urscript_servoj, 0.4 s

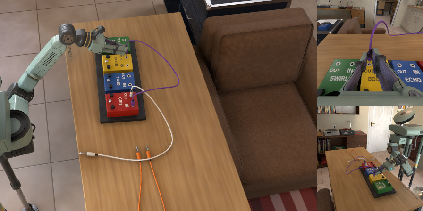R joints -97 61 46 107 98 72 11, 682 397 123, 91 -8 -41, -7 -100 3, 13. Torso joints 591. Base. Camera 468 -905 1540, 17 56 -81, 97 -21 6
servoj([-1.6896, 1.0602, 0.8029, 1.8623, 1.7083, 1.2619, 0.1892])
rq_move(228)
set_torso([0.591])
set_base([0.000, 0.000, 0.0000])

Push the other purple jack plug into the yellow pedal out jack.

servoj([-1.6867, 1.0366, 0.7996, 1.8668, 1.7219, 1.2678, 0.2008])
rq_move(255)
